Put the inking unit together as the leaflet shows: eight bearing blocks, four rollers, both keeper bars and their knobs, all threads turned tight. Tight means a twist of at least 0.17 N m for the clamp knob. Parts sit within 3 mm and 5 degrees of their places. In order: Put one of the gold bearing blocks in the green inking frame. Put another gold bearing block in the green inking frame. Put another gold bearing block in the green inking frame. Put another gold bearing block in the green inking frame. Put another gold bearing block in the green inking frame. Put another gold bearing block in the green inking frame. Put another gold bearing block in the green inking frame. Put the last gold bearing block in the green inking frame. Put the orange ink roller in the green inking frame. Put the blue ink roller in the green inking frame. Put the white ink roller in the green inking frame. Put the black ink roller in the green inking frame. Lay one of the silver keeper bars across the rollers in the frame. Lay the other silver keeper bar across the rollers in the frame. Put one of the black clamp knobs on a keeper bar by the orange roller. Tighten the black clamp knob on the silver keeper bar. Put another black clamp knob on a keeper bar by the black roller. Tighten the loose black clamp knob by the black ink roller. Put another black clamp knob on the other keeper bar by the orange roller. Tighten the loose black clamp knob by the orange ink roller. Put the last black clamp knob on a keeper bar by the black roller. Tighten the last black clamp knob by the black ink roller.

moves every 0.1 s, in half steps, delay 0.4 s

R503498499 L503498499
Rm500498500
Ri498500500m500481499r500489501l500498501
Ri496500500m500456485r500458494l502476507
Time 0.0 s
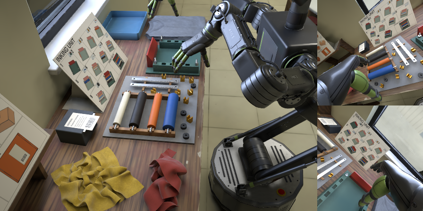C543 R498641555500600500400500496096t515488623i521606624m504606625r487607622l472604602e563633606 L522649461501600500600499506096t515512623i521394624m504394625r487393622l472396602e562617389

Ri495500500m502444462r502436467l506446496
Rm502457456r503447447l507438468
Ri498500500m502481467r502476454l504461454
Rr501496475l502487462
Rm500499493l500501484
Rt500501500i499499500m500500496r500500496l501500495
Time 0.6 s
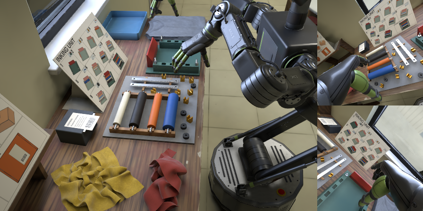C543 R498641555501600500400501496073t515488623i516605624m505548592r489543592l477552599e563633606 L522649461501600500600499506096t515512623i521394624m504394625r487393622l472396602e562617389

Rt500511501i499489501l501500497 L504492472500498500500
Rt500512501 L508482431500494500500
Rt500515501i500485501l500500499 L510474402502492501500
R503496495t500513500i500487500 L512472396502492501500
Rt500513500i500487500 L511474398500492500500
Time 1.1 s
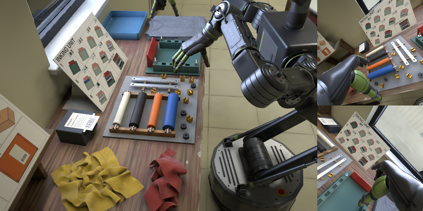C543 R498641555501600500400501496070t515489623i515604624m506544575r490540567l479539561e563633606 L522649461501600500600499506096t515512623i521394624m504394625r487393622l472396602e562617389

Rt500513500i500488500 L510474399497492501500e563518451
Rt500512500i500489500 L510474399497492501500
Rt500504500i501495500m500500499 L511472400500490500500
Rt501517497i502483497m500500497r500500498l500500498 L511472400500490500500
Rt500502500i500497500m500499500r500500501l501500500 L510474399500492500500
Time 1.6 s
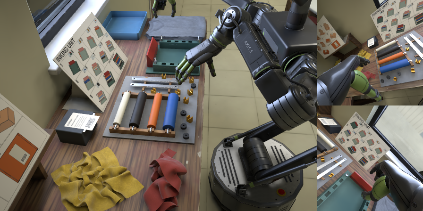C543 R498641554501600500400501496038t515510624i515582625m506544575r490540566l479539560e563633606 L524643435500600501599500513096t515512623i521394624m504394625r487393622l472396602e575622374

Rt500502500m500500501r500500501 L510474399500492500500
Rl500500501 L511474400499492502500
L511474400497492501500e541512485
L511472400498490499500
L510472402500490500500
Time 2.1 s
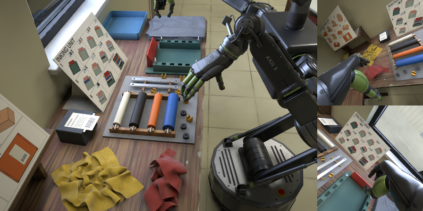C543 R498641554501600500400501496016t516524623i516568625m506543573r490540565l479539559e563633606 L527636408500600501598500521096t515512623i521394624m504394625r487393622l472396602e591628364

L510474402499492502500
L508480426497494501500
L505490468
hold
hold
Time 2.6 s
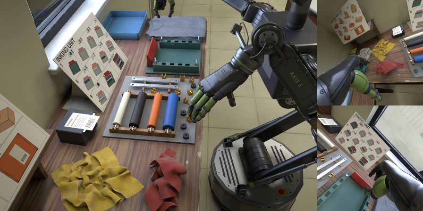C543 R498641554501600500400501496021t515522624i515572625m506544574r490540566l478539560e563633606 L530629378500600501596500529096t515512623i521394624m504394625r487393622l472396602e601633360

hold
hold
R503496502 L502496504
hold
hold
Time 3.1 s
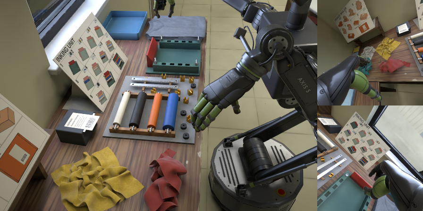C543 R498641554501600500400501496021t515522624i515572625m506544574r490540566l478539560e563633606 L530628374500600500595500530096t515512623i521394624m504394625r487393622l472396602e602633360

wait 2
R501500498497500501500
R502502489494500499500
R500506479488498497500
R500510468481498496500e498502499
R502514457473500494500e498502499
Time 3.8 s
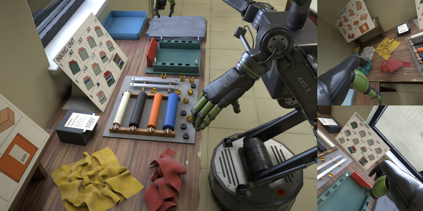C543 R498641554500600500400500496021t515522624i515572625m506544574r490540566l478539560e563633606 L530628374500600500595500530096t515512623i521394624m504394625r487393622l472396602e602633360

R503514446466500492500e499510502
R507514437459500488500e499510502
R510512427452502484500e499512502
R514504420446506478500e497514501
R517496415438508471500e497514501
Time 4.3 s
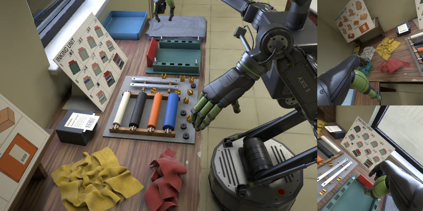C543 R498644545504598483400504495021t515522624i515572625m506544574r490540566l478539560e563634606 L530628374500600500595500530096t515512623i521394624m504394625r487393622l472396602e602633360

R519486412430512464500e497516501
R520476414427516455500e497516501
R517464419421518445500e493516496
R510452427417522436500e496520500
R499444442416526426500e497520501
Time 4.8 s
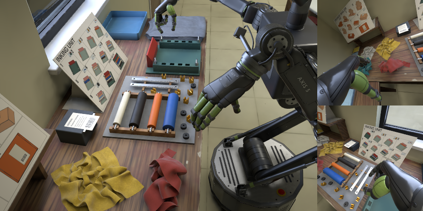C543 R501645525518580443402518494021t515522624i515572625m506544574r490540566l478539560e562637606 L530628374500600500595500530096t515512623i521394624m504394625r487393622l472396602e602633360

R483438458415528416500e495516497
R465444477413530406500e495518497
R446454497413532399500e495520497
R431472515413534392500e497522498
R417494531412534384500e497522498
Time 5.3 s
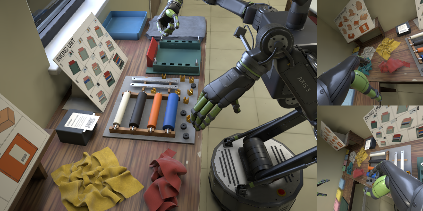C543 R504630501524498403426564480021t515522624i515572625m506544574r490540566l478539560e560642605 L530628374500600500595500530096t515512623i521394624m504394625r487393622l472396602e601633360

R416514537412532380500e494516494
R426526536413526383500
R446532526417520387500
R464530514420516394500
R479530504423514398500 L503496502
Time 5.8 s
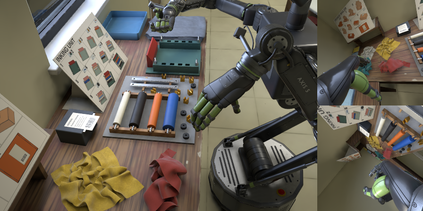C543 R486620503464436432482576437021t515522624i515572625m506544574r490540566l478539560e559646604 L530628374500600500595500530096t515512623i521394624m504394625r487393622l472396602e601633360

R487532499427516402500e487478486
R494536499430520406500e487476486
R499542502433526408500e487474483
R504548505440534412500e487474483
R510552510447540416500e486476480
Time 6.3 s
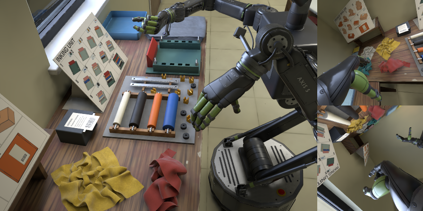C543 R469630510404479484515506401021t515522624i515572625m506544574r490540566l478539560e556646602 L530628374500600500595500530096t515512623i521394624m504394625r487393622l472396602e601633360

R519552511453544422500e490472485
R527552513459546428500e491470483
R536546514464546435500e490472481
R541542517471546442500e493474484
R544536516477546448500e493476484
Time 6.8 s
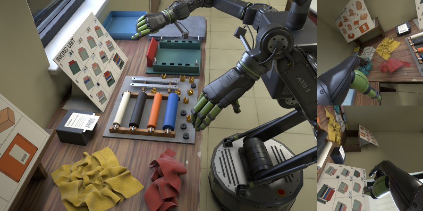C543 R470647512421561501462452421021t515522624i515572625m506544574r490540566l478539560e552638597 L530628374500600500595500530096t515512623i521394624m504394625r487393622l472396602e602633360

R544532516481544452500e495476485
R544526516486540460500e496478486
R542518515491536467500e496480486
R539516513494532471500e495486488
R534510513495528476500e497484489
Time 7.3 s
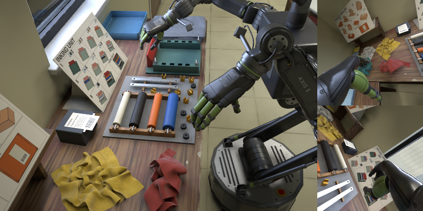C543 R481661515467594502412470463021t515522624i515572625m506544574r490540566l478539560e551632593 L530628374500600500595500530096t515512623i521394624m504394625r487393622l472396602e602633360

R528508512498522480500
R522504510499516486500
R515502506501512491500
R509500505
hold
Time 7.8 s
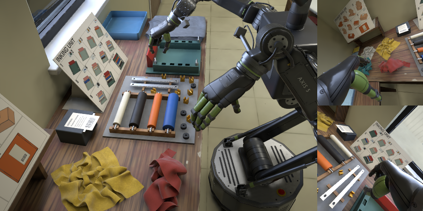C543 R491666518492600500401492491021t515522624i515572625m506544574r490540566l478539560e550628591 L530628374500600500595500530096t515512623i521394624m504394625r487393622l472396602e602633360

R502498504500500500500
hold
hold
R502508501
R502524501
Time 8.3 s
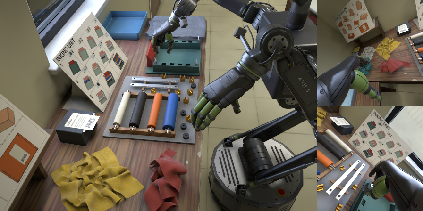C543 R495667519500600500400500500021t515522624i515572625m506544574r490540566l478539560e550627590 L530628374500600500595500530096t515512623i521394624m504394625r487393622l472396602e602633360

R502552504
R502572504e496530507
R502580504e495532504
R502574501e493534500
R502558501e494526499
R502538501
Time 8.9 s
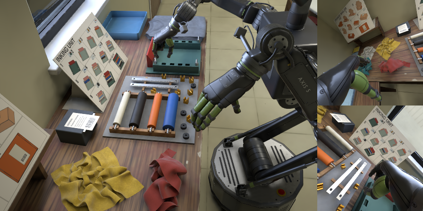C543 R495677519500600500400500500021t515522624i515572625m506544574r490540566l478539560e549632591 L530628374500600500595500530096t515512623i521394624m504394625r487393622l472396602e602633360

R503522502
R503512502498500499500
hold
hold
R502498501
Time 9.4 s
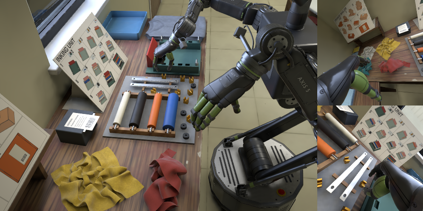C543 R495691519500600501400500500021t515522624i515572625m506544574r490540566l478539560e548637591 L530628374500600500595500530096t515512623i521394624m504394625r487393622l472396602e602633360

hold
R502500501t500505500i500495500
R502512504500502500500
R501526505500504500500
R502530504t500503500i500495500
R502524504t500503500i500495500
R503516502t500503500i500495500
R502510504t500503500i500495500
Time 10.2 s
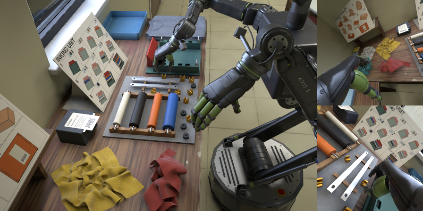C543 R495694519500600500400500501015t515526624i515568625m506544574r490540566l478539560e548640591 L530628374500600500595500530096t515512623i521394624m504394625r487393622l472396602e602633360

R502504501t499504500i500495500
Ri500499500
Rt500503499i500496498
R502500504t501509497i501489496m500500497r500500498l501500498
R502496504t502515495i503483494r500500497
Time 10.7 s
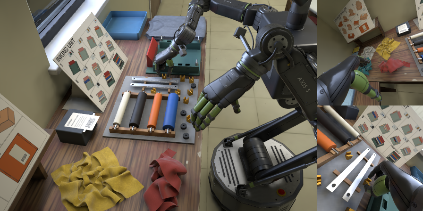C543 R495700519501600500400501502009t515529624i516563626m506544574r490540566l478539560e547642591 L530628374500600500595500530096t515512623i521394624m504394625r487393622l472396602e602633360

R501478505497502498500t502516495m500500497l501501497
R499458509491506495500t502516495m500500497r500500497
R499440525489508491500m500500497r500500497l501500497
R499434546485508489500m500500497l500500498e534476538
R500452564485508489500i502484494m500500497r500500497l500500498e544486548
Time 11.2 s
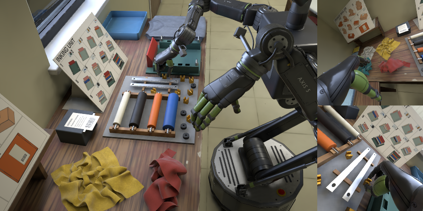C543 R495700520501600500400501502007t515530624i516560625m506544573r490540565l479539558e547642591 L530628374500600500595500530096t515512623i521394624m504394625r487393622l472396602e602633360

R501478574485508489500m500500497l500500498e547500550
R501498563485508489500
R499502541484508491500m500500497r500501497l500501498
R500504521491506495500
hold
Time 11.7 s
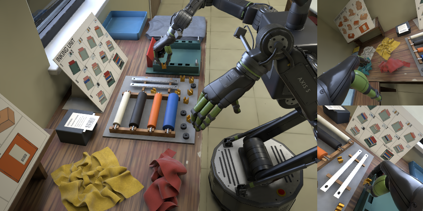C543 R495687528508599489401509508006t515531624i516560625m506544568r490540561l479540555e554638599 L530628374500600500595500530096t515512623i521394624m504394625r487393622l472396602e601633360

Rm500501498r500501499l500501498
R503498499500500500500
hold
R502498501t503516495m500500499r499501499
R501502503500502500500
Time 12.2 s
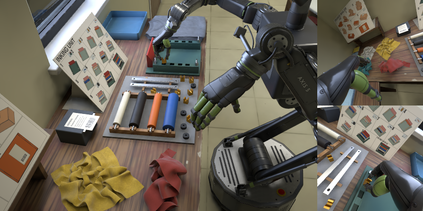C543 R495687537513597479402516513006t515531624i516560625m506544565r490541557l478541552e560640605 L530628374500600500595500530096t515512623i521394624m504394625r487393622l472396602e602633360

R498510503500504500500
R494512506500504500500
R492506509
R499502506505502503500
R503502499516502509500
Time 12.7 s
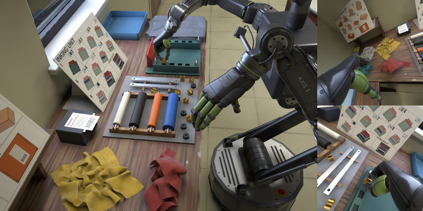C543 R495688537513597479402516513007t516531624i516560625m506545563r490542556l478542551e560640605 L530628374500600500595500530096t515512623i521394624m504394625r487393622l472396602e602633360

R507504492524500514500
R508506486528500519500
R509504489523500516500
R506500494512500507500
R503498499503500502500
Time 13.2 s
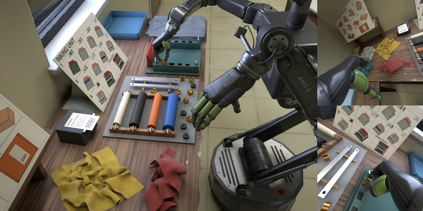C543 R494690538509599486402511516007t516530624i516560625m506545563r490542556l478542551e558640603 L530628374500600500595500530096t515512623i521394624m504394625r487393622l472396602e602633360

hold
hold
hold
Rt500508498i501492498
Rt501500500i500499500
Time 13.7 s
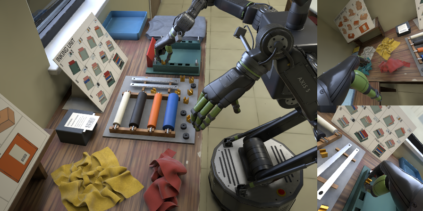C543 R495691536500600500401500517007t516530624i516560625m506545563r490542556l478542551e556639601 L530628374500600500595500530096t515512623i521394624m504394625r487393622l472396602e602633360

Rt500498500i500502500
R502496501t501496500i500504500
R503492502t500491500i500511500m500500502r500499502l500499501
R505488499500498500500i500511500m500497504r501497503l501498505
R509484484497488501500t499495500i499507500m500499505r500499506l500499504
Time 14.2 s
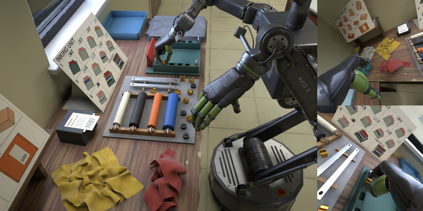C543 R495691536500600500401500517008t516529624i515561625m506545563r490542556l478542551e556639601 L530628374500600500595500530096t515512623i521394624m504394625r487393622l472396602e602633360

R514480469495476501500m500500506l501498504
R521486448491468499500m500500506r500500503l501499504e498494496
R527494430489464498500m500500506r500500502l501499504e489496487
R527498421489464498500m500500502r500500502l500501503e482502480
R528500419490464501500m500500502r500500502l500500502e480506479
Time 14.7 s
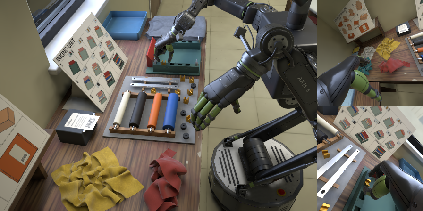C543 R496688534500600498401500511022t516521624i515572625m506543567r490540560l478540555e556638601 L530628374500600500595500530096t515512623i521394624m504394625r487393622l472396602e602633360

R528500419489464498500m500500502r500500502e477504473
R527502421490464497500r500500502e477506475
R526502423490464497500e476506470
R526506423490464497500
R523512432489464496500
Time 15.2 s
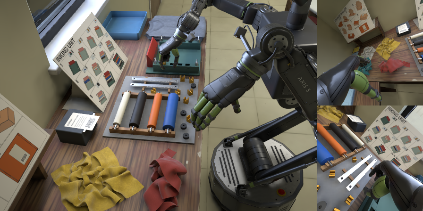C543 R503687513502600490402500478022t515521624i515572625m506543573r490540564l478539559e551638596 L530628374500600500595500530096t515512623i521394624m504394625r487393622l472396602e602633360

R519520447490462494500
R511522469491464495500
R505518487491466495500
R501510498493480496500
hold
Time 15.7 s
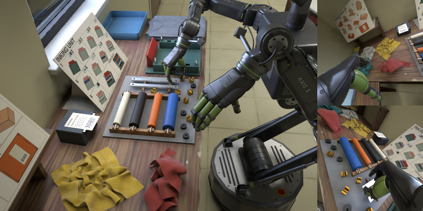C543 R509690493511598484415501447022t515521624i515572625m506543574r490540566l479539560e545642588 L530628374500600500595500530096t515512623i521394624m504394625r487393622l472396602e601633360

R502498501499498502500
hold
hold
R502510504500502500500t500504500i501495500
R502522504
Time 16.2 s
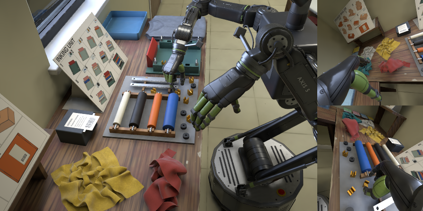C543 R510693489517597482427500431022t515521624i515572625m506543574r490540566l479539560e545646587 L530628374500600500595500530096t515512623i521394624m504394625r487393622l472396602e601633360

R501524503t500504500i500495500
R501520503t500503500i500495500
R501514503t500503500i500496500
R501510503t500503500i500495500
Rt499503500i500495500
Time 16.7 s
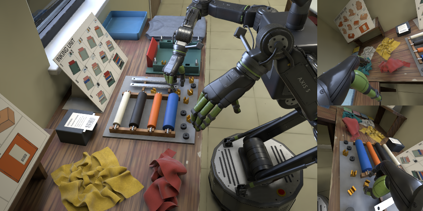C543 R510697489517597482427500431017t515524624i516568625m506543574r490540566l479539560e545648588 L530628374500600500595500530096t515512623i521394624m504394625r487393622l472396602e601633360

Rt499504500i500495500
Rt500504500i501495500
R502498501t500502500i500496499
R502494501500502500500t501508498i502490497m500500498r500500498l500501498
R502480504499510497500t501515496i502485494m500500497r500500497l501500497e499482497
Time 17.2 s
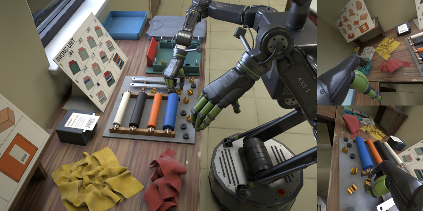C543 R510700490517597482427500431009t515528624i515562626m506543574r490540566l479539560e545649588 L530628374500600500595500530096t515512623i521394624m504394625r487393622l472396602e601633360

R501460510499520495500t502517495i503484494l501501497
R498448531498528492500t502518495i503483494m500500497r500500497l501501497
R497446554498534492500t502518494m500500497r500500497
R494456575498536492500m500500497l500500498
R494474587496536491500m500500497r500500497l500500498
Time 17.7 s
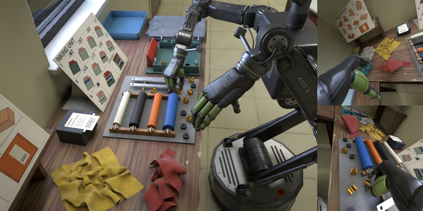C543 R510697490517597481424501435007t515529624i516559625m506544572r490540564l479539557e545646588 L530628374500600500595500530096t515512623i521394624m504394625r487393622l472396602e602633360

R492488590496536491500
R492494590496536491500i502482493m500500497r500501497l500501498e552498551
R493496593494534490500e558500552
R494496591493534492500m500500497r500501498l500501498e560500548
R495498585494536494500
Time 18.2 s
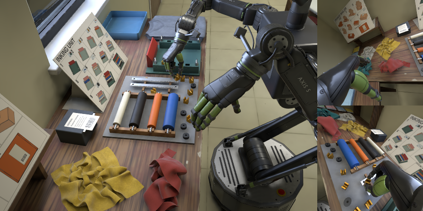C543 R509687507517595472408506462006t515530624i517560626m507544568r490540560l479540554e556643601 L530628374500600500595500530096t515512623i521394624m504394625r487393622l472396602e602633360

R496500574494536494500
R497504556492536493500t503517495m500501498r500501499l500501499
R498506536492532493500
R499504518496520495500
hold
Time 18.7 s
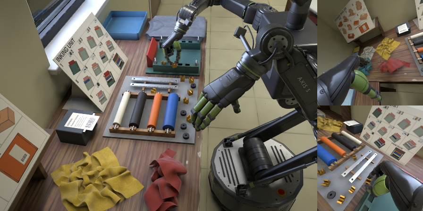C543 R506686530513591462401512494006t515530624i516559626m507544565r490541557l478541552e571644613 L530628374500600500595500530096t515512623i521394624m504394625r487393622l472396602e601633360

hold
R502498501502500501500
hold
hold
R497498501500502500500
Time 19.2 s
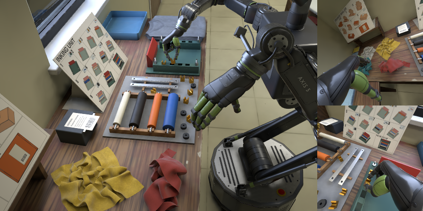C543 R506687536509589455402516513007t515530624i516559626m507545563r490542556l478542551e574645615 L530628374500600500595500530096t515512623i521394624m504394625r487393622l472396602e601633360

R495500501498504499500
R494506503498504499500
R498510503500502500500
R497508505
R495502509502500501500
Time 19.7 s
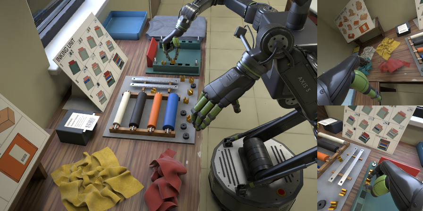C543 R505687536508589456402516514007t515530624i516559626m507545563r490542556l478542551e574644615 L530628374500600500595500530096t515512623i521394624m504394625r487393622l472396602e601633360

R500502504510500506500
R505502496520500514500
R509504489527500518500
R510504487529500517500
R506506490519500511500
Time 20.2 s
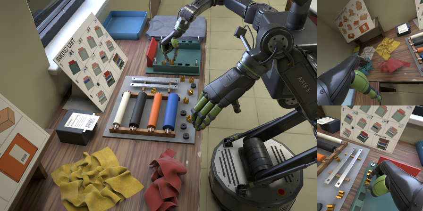C543 R504689538507590457402515515007t516530624i516559626m507545563r490542556l478542551e573645615 L530628374500600500595500530096t515512623i521394624m504394625r487393622l472396602e601633360

R502506497
R502504501
hold
hold
hold
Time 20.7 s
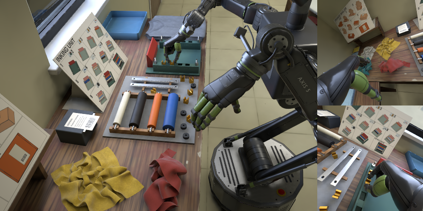C543 R505691536496597476401500517007t516530624i516559626m507545563r490542556l478542551e568644612 L530628374500600500595500530096t515512623i521394624m504394625r487393622l472396602e602633360

Rt501509498i501491497
Rt501500500i500499500
Rt500498500i500502500
R502496501t500496500i500504500
R503492502t500491499i500512499m500500502r500499502l500499501
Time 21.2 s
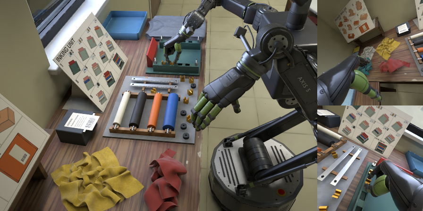C543 R505692536496597476401500517007t516530624i516559626m507545563r490542556l478542551e568644612 L530628374500600500595500530096t515512623i521394624m504394625r487393622l472396602e601633360

R504484500t499491500i499512500m500497504r500497503l501497503
R504466500t499497500i499508500m500498508r500499506l501498506
R502446501i499502500m500499507r500499504l500499504e501474498
R500440500m500501506r500500503l500500502
R502448501m500501504r500500502l500500502
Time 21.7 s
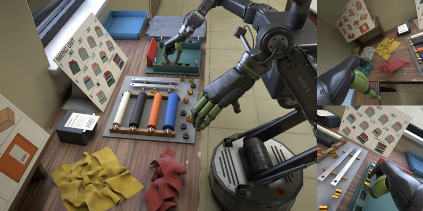C543 R505690536496597476401500517020t516521624i516570625m507544565r490541558l478541552e568644612 L530628374500600500595500530096t515512623i521394624m504394625r487393622l472396602e601633360

R502468501r500500502
Rr500500502
Rr500500502l500500502
Rr500500502
hold
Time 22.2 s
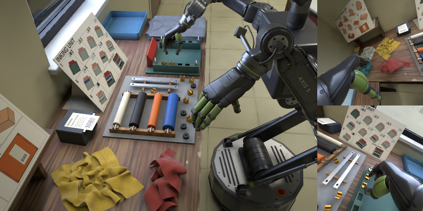C543 R506678536496597476401500517020t515522624i515572625m507543573r490540563l478540557e568639611 L530628374500600500595500530096t515512623i521394624m504394625r487393622l472396602e602633360

Rr500500501l501499501
B500502497
B501508487
B502516474
B503524460
B504531449
